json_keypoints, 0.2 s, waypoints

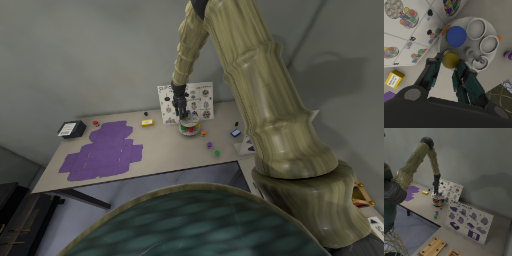R 786 -66 160, -1 0 -100, -91 -42 0, 33. Base. Camera 127 -15 781, 64 -13 -76, -19 -98 0
{"arm": {"points": [786.7, -66.7, 279.7, 809.9, -55.3, 159.6, 761.8, -77.4, 159.8]}, "base": [0.0, 0.0, 0.000]}

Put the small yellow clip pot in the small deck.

{"arm": {"points": [785.9, -65.9, 280.6, 812.9, -53.8, 160.6, 758.6, -78.9, 160.7]}, "base": [-0.2, 0.0, 0.000]}
